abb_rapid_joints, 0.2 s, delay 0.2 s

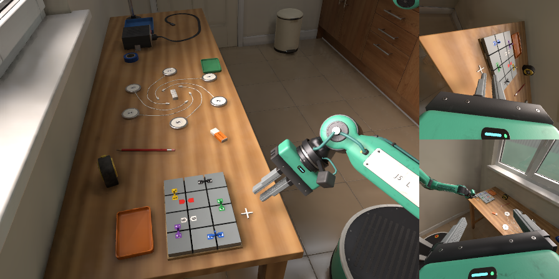R joints 54 24 -21 104 -84 87 -46, 575 -70 473, 2 90 -43, 95 12 30, 110. L joints -19 35 2 123 -8 -76 -54, 450 494 67, 52 52 -67, 75 10 66, 14. Torso joints 740. Camera 258 910 612, 47 -59 -65, -81 -59 -5
T_ROB_R: MoveAbsJ [54.0,23.8,-20.6,104.4,-83.5,87.2,-46.0], vmax, fine, tool0;
T_ROB_R: g_MoveTo 110.0;
T_ROB_L: MoveAbsJ [-18.8,34.7,2.3,122.7,-8.0,-76.3,-54.3], vmax, fine, tool0;
T_ROB_L: g_MoveTo 13.7;
Set_torso [740.1];

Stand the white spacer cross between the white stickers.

T_ROB_L: MoveAbsJ [-20.5,51.0,-14.0,123.3,-15.4,-76.9,-77.5], vmax, fine, tool0;
